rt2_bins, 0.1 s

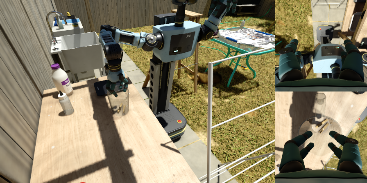R 324 -542 1031, 0 0 -100, -36 93 0, 42, tips 18 -30 131, 19 29 131, -19 28 131, -19 -28 131. L 279 100 1346, 0 0 -100, 0 -100 0, 112, tips 19 66 131, 19 -66 131, -19 -66 131, -19 66 131. Camera 935 -671 1513, -73 29 -62, 38 92 -3

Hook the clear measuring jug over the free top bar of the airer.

0 128 128 130 128 128 128 149 128 128 128 128 128 128 128 128 128 128 128 128 128 128 128 128 128 128 0 128 128 128 128 128 128 128 128 128 128 128 128
